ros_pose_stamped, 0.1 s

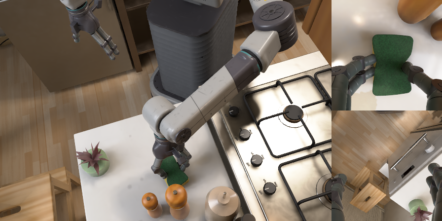R 562 -60 205, 0 0 -100, 0 100 0, 126, tips 0 -75 146, 12 74 147, -12 74 147. L 759 318 33, 22 19 -96, 86 -51 9, 40, tips 0 34 146, 12 -24 147, -12 -24 147. Camera 1008 533 951, -39 -32 -86, -48 87 -10
right_pose: {position: {x: 0.5616, y: -0.0603, z: 0.2051}, orientation: {x: 0.000, y: -1.000, z: 0.001, w: 0.001}}
right_gripper: {position: 0.1261}
right_thumb: {thumb_x: 0.0000, thumb_y: -0.0749, thumb_z: 0.1456}
right_index: {index_x: 0.0115, index_y: 0.0736, index_z: 0.1467}
right_middle: {middle_x: -0.0115, middle_y: 0.0736, middle_z: 0.1467}
left_pose: {position: {x: 0.7591, y: 0.3176, z: 0.0326}, orientation: {x: -0.857, y: -0.494, z: -0.144, w: 0.030}}
left_gripper: {position: 0.0400}
left_thumb: {thumb_x: 0.0000, thumb_y: 0.0335, thumb_z: 0.1464}
left_index: {index_x: 0.0115, index_y: -0.0235, index_z: 0.1470}
left_middle: {middle_x: -0.0115, middle_y: -0.0236, middle_z: 0.1471}

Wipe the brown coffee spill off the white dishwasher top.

right_pose: {position: {x: 0.5622, y: -0.0602, z: 0.2045}, orientation: {x: 0.000, y: -1.000, z: 0.001, w: 0.001}}
left_pose: {position: {x: 0.7593, y: 0.3178, z: 0.0317}, orientation: {x: -0.857, y: -0.494, z: -0.144, w: 0.030}}
left_gripper: {position: 0.0256}
left_thumb: {thumb_x: 0.0000, thumb_y: 0.0280, thumb_z: 0.1456}
left_index: {index_x: 0.0115, index_y: -0.0194, index_z: 0.1462}
left_middle: {middle_x: -0.0115, middle_y: -0.0185, middle_z: 0.1460}
